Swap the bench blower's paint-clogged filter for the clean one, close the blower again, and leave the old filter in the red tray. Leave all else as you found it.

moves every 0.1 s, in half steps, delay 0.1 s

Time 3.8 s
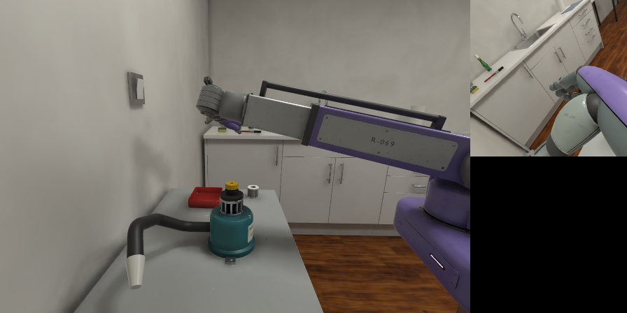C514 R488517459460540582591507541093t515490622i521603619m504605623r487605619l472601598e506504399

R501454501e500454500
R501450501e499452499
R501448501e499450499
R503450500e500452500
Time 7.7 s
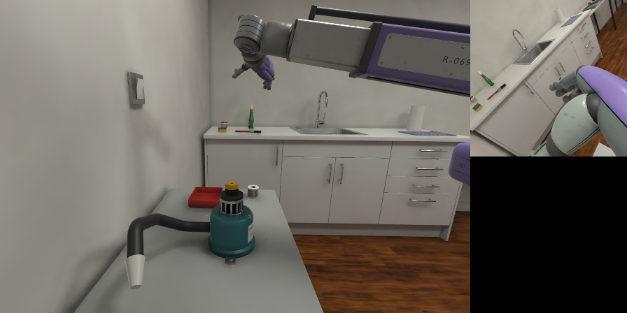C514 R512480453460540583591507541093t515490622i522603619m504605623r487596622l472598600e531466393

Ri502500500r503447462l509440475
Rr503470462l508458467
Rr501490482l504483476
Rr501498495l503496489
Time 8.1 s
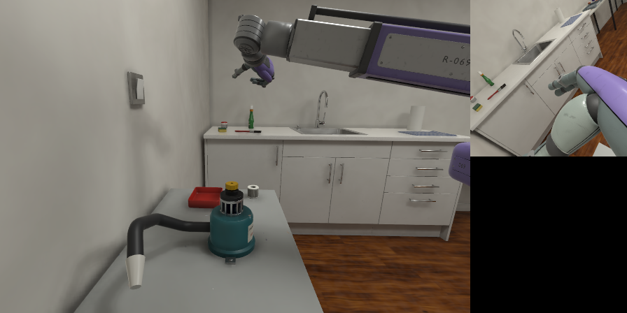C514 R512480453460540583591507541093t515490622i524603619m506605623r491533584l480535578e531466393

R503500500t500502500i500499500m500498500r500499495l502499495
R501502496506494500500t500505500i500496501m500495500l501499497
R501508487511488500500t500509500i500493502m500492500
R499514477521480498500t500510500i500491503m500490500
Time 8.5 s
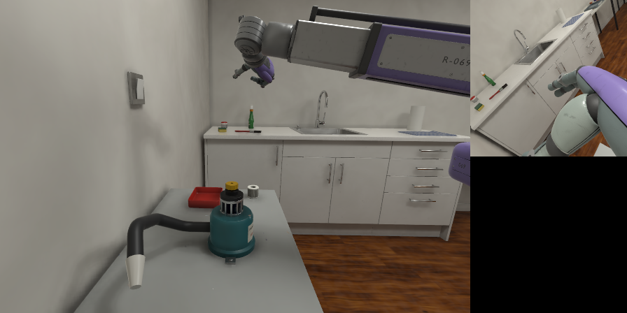C514 R512481453458538582590506543093t515493622i524601620m506602623r491532579l482533571e531467393

R501518470527474498500t500511500i500491503m500489500
R501520467530470498500t500511500i500491502m500488500
R499522466530468498500t500511500i500491501m500488500
R498524465527466495500t500508500m501495500
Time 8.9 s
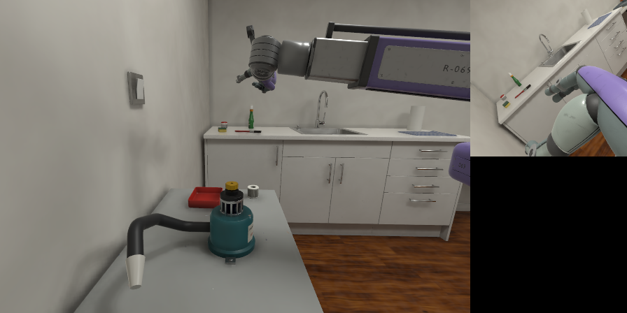C514 R511484446442523579580494560064t515508622i524588623m506586623r491531579l482532570e542481384

R498524465525466494500i500495500m501496500
R493524466524466492500t500498500i500496500
R485526464524464492500t500499500m500498500
R469528465522464491500t500501500
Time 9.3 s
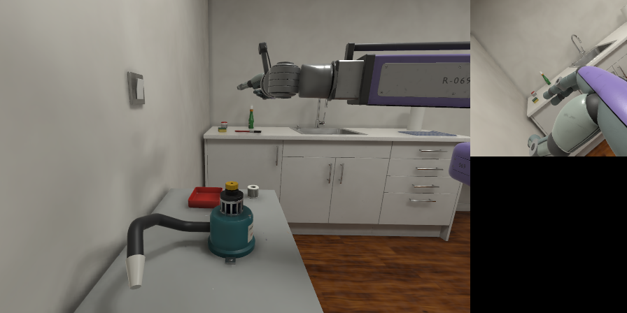C514 R508489439427513566563479574057t515510622i524582623m507583623r491531579l482532570e553492380

R457530467521462490500t500505499i500497500m500496499
R450532472519462488500t501517497i499491499m499490498r501499496l501499497
R448534470518462487500t500501500i500499500m500499500r500500499l501500500
R450536469517462485500i500503500m500503501l500500501
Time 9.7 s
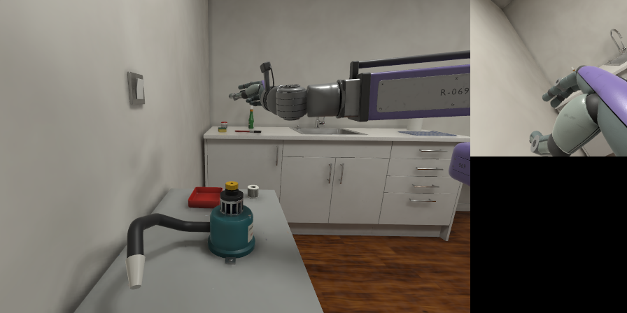C514 R498495432413512548541464584040t516521621i523576623m506576622r491531577l482532568e556501380

R451536467515462484500t499492501
R457536467514462483500
R460538467512462481500
R464538466511462480500
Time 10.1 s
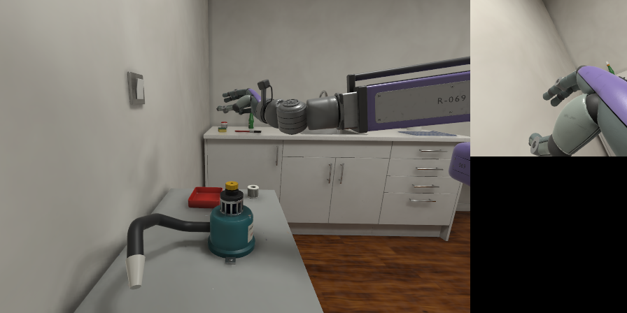C514 R489503424405519526515452586053t515514622i524582623m506582623r491532578l482532570e557506383

R467536466509464479500
R472534465511464477500
R474532464509464476500
R478532462508466474500
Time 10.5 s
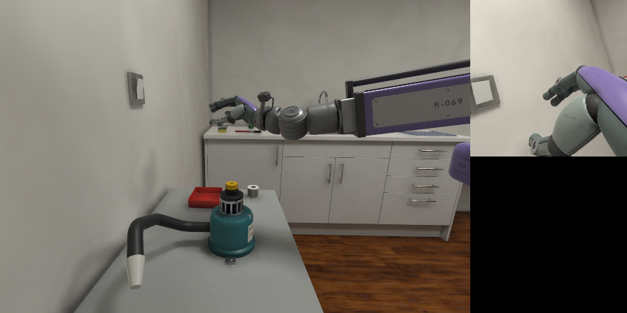C514 R482511416405532505486446583053t515513622i524582623m506582623r491532578l481532570e558509386

R482528461509468473500
R486526459509468473500
R490524458509468470500
R495522456508470469500
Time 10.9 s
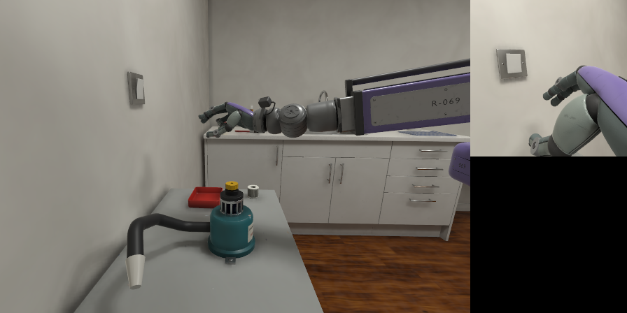C514 R479518407414550488459447574053t515513622i524582623m506582623r491532578l481532570e559507388

R499522455509472467500
R503520453510474466500
R506520453512478464500
R511520453510480463500
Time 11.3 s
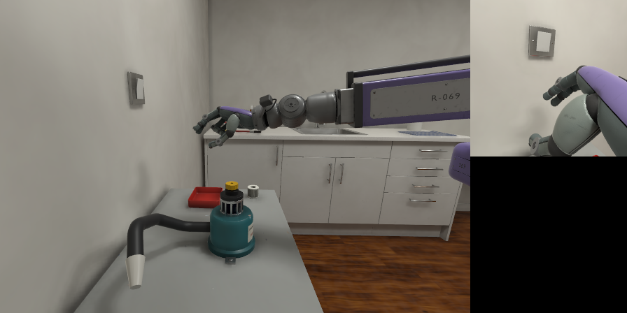C514 R480523398428566479438453563053t515513622i524582623m506582623r491532578l481532570e558503388

R517520453512482461500
R521522454513484463500
R526522455515486461500
R530524460515490461500
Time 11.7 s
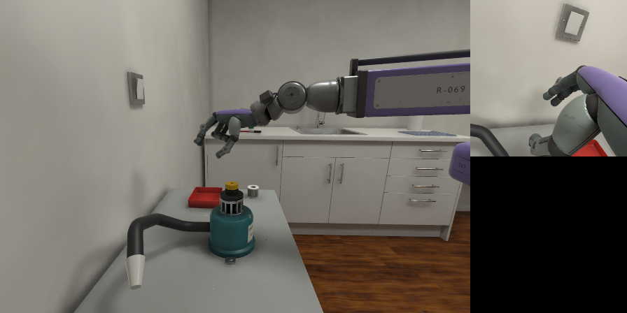C514 R484528389450584478421466551053t515513622i524582623m506582623r491532578l481532570e557497384

R536524462516492460500
R542526468516494460500
R543526472519498460500
R536524479520500461500
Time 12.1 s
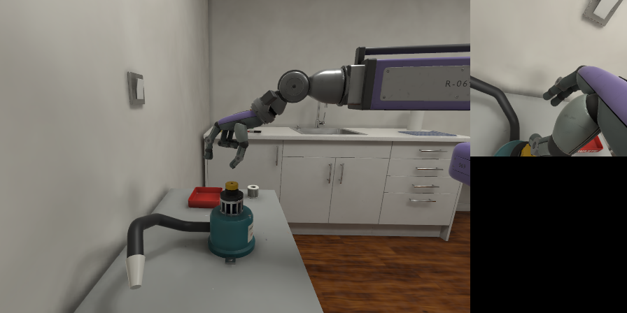C514 R492534382475596486412483544053t515513622i524582623m506582623r491532578l481532570e555492377

R525524485519502463500
R512520490515504470500
R504514496511504480500
R500506497507502490500
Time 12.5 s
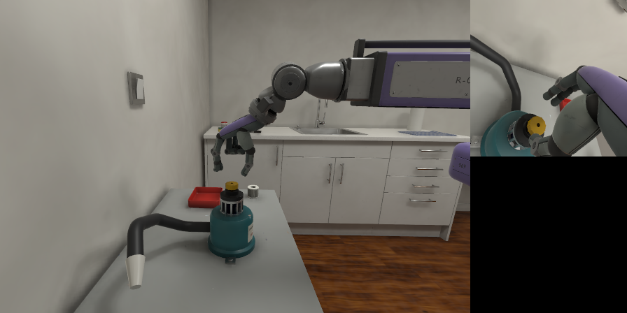C514 R497539380497600498411498545053t515513622i524582623m506582623r491532578l481532570e550490370

hold
R501498501
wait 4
R503496503
hold
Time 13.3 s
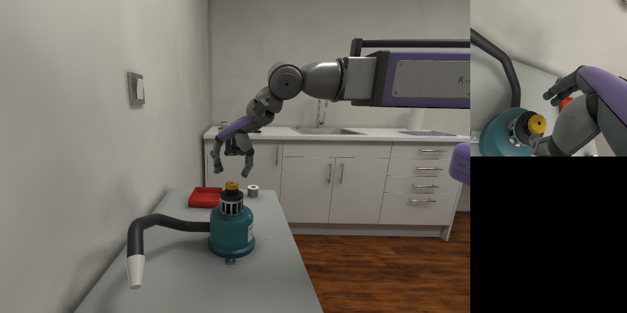C514 R497539379500600500411500546053t515513622i524582623m506582623r491532578l481532570e548490368

hold
hold
R502508507499516499500t500501500i500498500m500498500
R503518511498532496500t500504500i500494500m500494500
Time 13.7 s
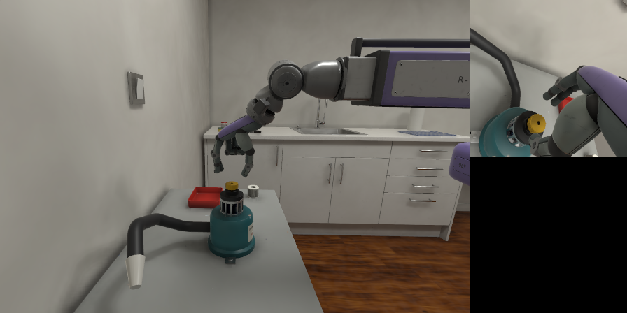C514 R497539380500600500411500546053t515513622i524582623m506582623r491532578l481532570e548490368

R503528514497542494500
R503534514497544494500i500495500
R502532510497542497500t500502500m500498500
R502524504497546497500
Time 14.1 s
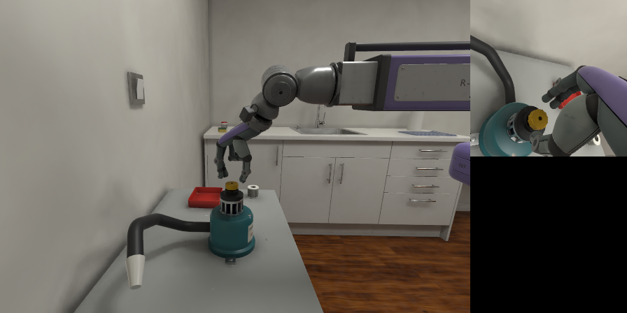C514 R497545382503600497427504569044t515517622i524576623m506576623r491532578l481532570e543494366

R501514501497568497500t500502500
R501508501499592499500t500502500i500498500m500498499
R501502501500608500500t501515497i499491499m500492498r500499497l501500498
R501500501501612499500t500501500i500501500m500501500r501500500l501501501
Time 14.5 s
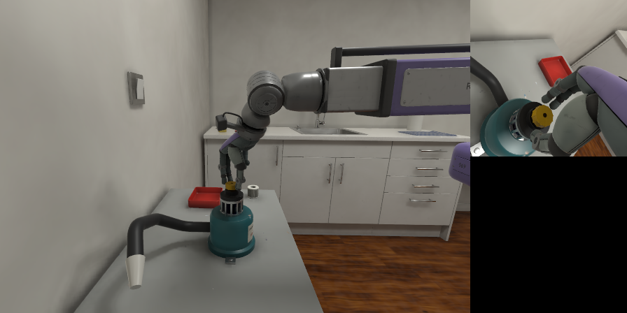C514 R497548382501600494469506595040t515519622i524574623m506574623r491532578l481532570e532496359

R501500501501612499500i500502500m500502500
R501502501501612499500r500500501
R503502500499612499500i500502500m500502500l500500501
R501500501499604499500
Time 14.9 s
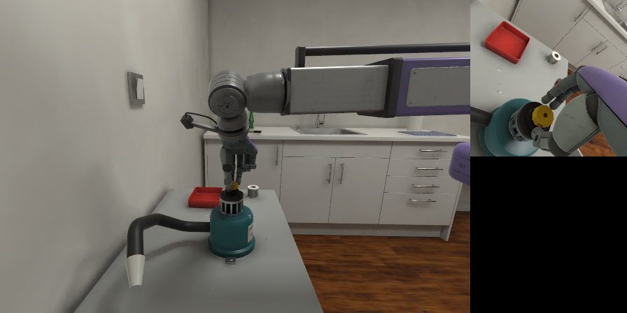C514 R497549382497600496543505590039t515520622i524574623m506575622r492532579l482532570e513496359

R501498501500570497500
R501498501500532497500
hold
hold
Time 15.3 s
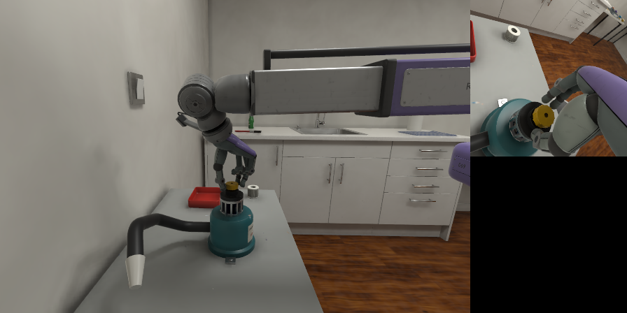C514 R497549382496600497575505566040t515520622i524575623m506575622r491531579l482532571e506497362

hold
Rt500504500i500497500m500497500
Rt500505500i500496500m500496500
Rt500505500i500496500
Rt500504500i500496500m500496500
Rt500504500i500496500m500496500
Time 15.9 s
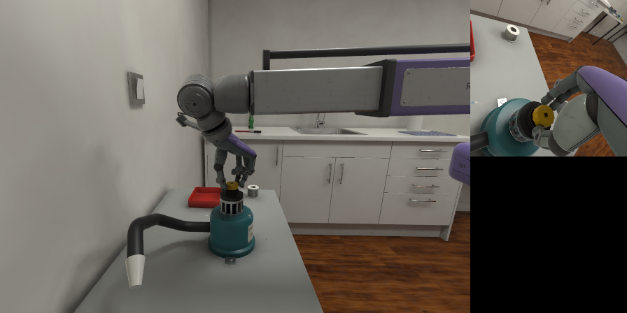C514 R497549382497600497575505566031t515525622i523571623m506571622r491531579l482532571e506497362

Ri500496500m500496500
Rt500504500i500496500m500496500
Rt500499500i500496500m500496500
Ri500501500m500496500
Rt500505499i500498500m500499500r500500499
Rt501516496i499493499m500495498r500499496l501500497
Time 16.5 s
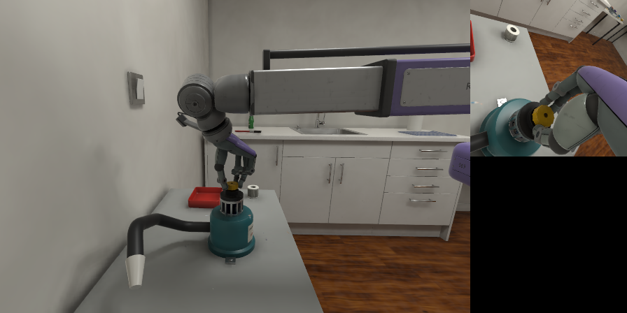C514 R497549382497600497575505566026t515526622i524568623m506566623r491531579l482532571e506497362

Rt502520494i499490498m499492497l502499496
R501498501499476501500t501515495i499492498m499493497r500499496
R503498503499432501500t502517494i499491498m500492497r500499496l502499496
R503498503499394501500m500492497r500499496l501499496
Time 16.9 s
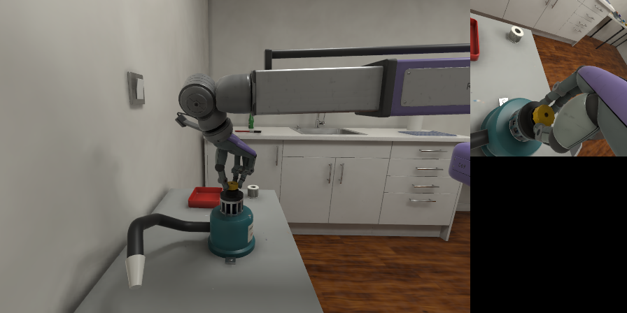C514 R497549382497600496568505573022t515529622i524566623m505565622r491530575l483531567e507497362

R503498503500378500500r500499496
R500498503501376501500t501519493i498489497m500491496r500499496l501499496
R500498503501374501500t501521492i498488497m500490496r500499496l501500496
R501498501499374501500t501524490i498487496m500489495r500499496
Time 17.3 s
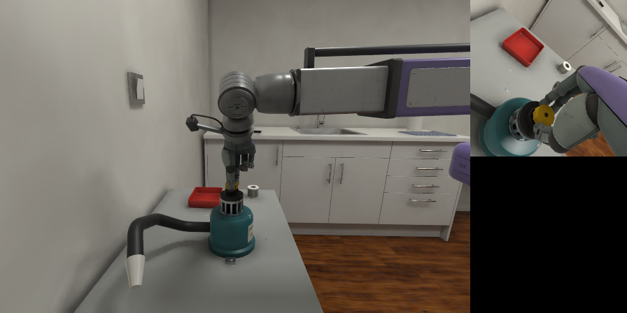C514 R497549382502600495484505599021t516529622i524566623m506565622r492529570l484530561e529496359

R501498501499376501500r500499496
R501498501499376501500i498487497r500499496l500500498
R501498501499374501500r500500496
R501498501497376503500
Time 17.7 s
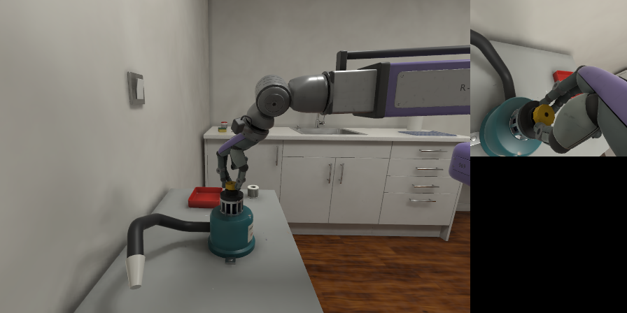C514 R497549382506600497422506562021t515530621i524567623m506565622r492528567l483530558e542496366

R501498501497376503500
R503498500497376503500
R501496499497376500500t502522491i498486496r500500497l500501500
R501496499497376500500
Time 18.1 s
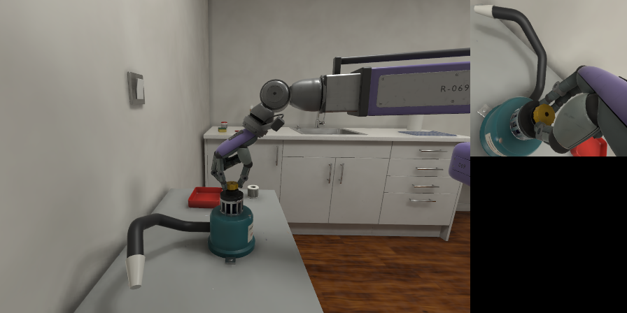C514 R497549382506600503403506475021t515530621i524567623m506566622r492528565l483530557e545496386

R501496499497374500500
R503496500497376500500
R503496500499376499500
R503496500499374499500
